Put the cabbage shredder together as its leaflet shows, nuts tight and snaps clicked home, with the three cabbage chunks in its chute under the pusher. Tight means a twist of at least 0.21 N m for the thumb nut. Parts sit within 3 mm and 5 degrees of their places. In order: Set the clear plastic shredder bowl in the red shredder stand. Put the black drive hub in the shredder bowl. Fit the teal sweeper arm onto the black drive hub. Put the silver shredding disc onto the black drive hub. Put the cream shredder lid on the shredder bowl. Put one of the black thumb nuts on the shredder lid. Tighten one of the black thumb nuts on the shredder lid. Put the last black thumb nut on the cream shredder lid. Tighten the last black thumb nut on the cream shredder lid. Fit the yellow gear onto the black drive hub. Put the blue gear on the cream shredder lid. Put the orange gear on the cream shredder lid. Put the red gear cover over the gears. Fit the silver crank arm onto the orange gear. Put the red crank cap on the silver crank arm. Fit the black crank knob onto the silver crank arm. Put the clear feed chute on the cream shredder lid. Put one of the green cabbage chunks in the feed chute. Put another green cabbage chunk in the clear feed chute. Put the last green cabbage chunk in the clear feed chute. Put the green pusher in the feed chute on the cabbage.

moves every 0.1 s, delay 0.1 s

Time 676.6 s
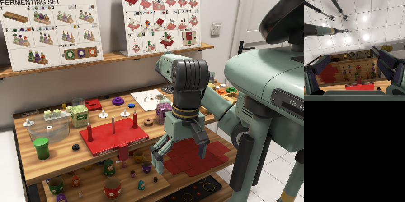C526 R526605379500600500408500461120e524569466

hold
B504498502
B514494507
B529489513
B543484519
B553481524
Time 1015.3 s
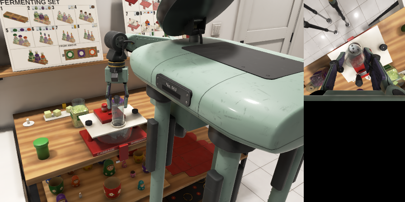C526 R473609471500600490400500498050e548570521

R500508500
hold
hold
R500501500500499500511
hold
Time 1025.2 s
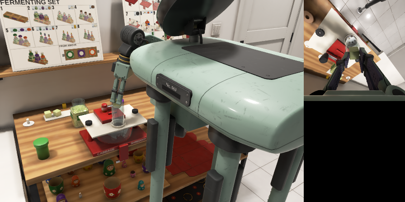C526 R474602470477597491480486403027e551584527

hold
hold
hold
hold
hold
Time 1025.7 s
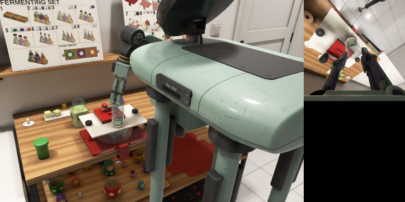C526 R474602470477597491480486403039e551584527

R502488501500500500506
R501477502500502500500e501486495
R492479505500508499500e499478492
R481489508500514497500e495474491
R473500511500518496500
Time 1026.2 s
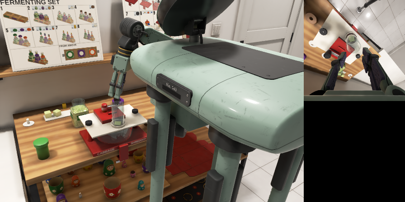C526 R471595472478597493470486406045e550576524

R470506511499520497500
R470509510500520498500e486483495
R470510510500520499500e478491500
R469511510500520499500e473496503
R468512510500520499500e469500504
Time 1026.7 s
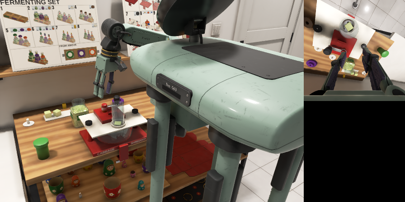C526 R457599478481598499441488420045e543569522

R469512510500520499500e469501503
R468512510501521499500e467504504
R469512510501520500500e468504502
R469513510501520500500e468507503
R468513510501520500500e471503500
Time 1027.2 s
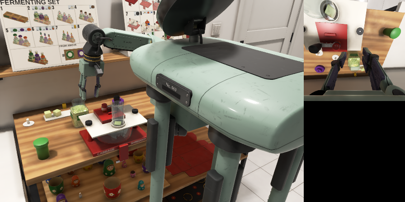C526 R439605484485599506414490449045e523570524

R468513510501520500500e469505499
R467513510501521501500e469508499
R468513510501520501500e471505497
R468513510501520501500
R468513510502520502500
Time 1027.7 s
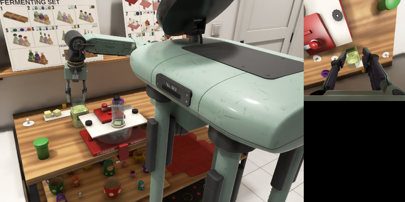C526 R425611489488599512403491479045e511572524

R468513511502520502500e475501493
R468514512502520502500e470512496
R468515513502520502500e471514496
R470516514502520503500
R471517517503520503500
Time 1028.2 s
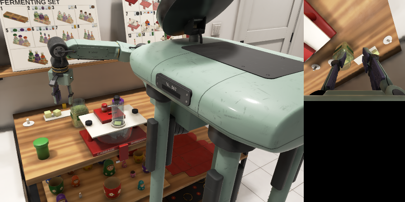C526 R408619496492598518402489515045e496574521

R473518521503520503500
R476520525503520503500
R478521528503520504500
R480523531503519504500
R482524532504519504500
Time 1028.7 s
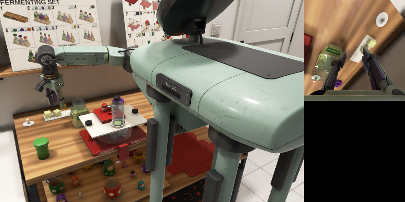C526 R395629510496596526415483550045e485578518

R483524532504518504500
R484522529504517504500
R491514518502510503500
hold
R500500501
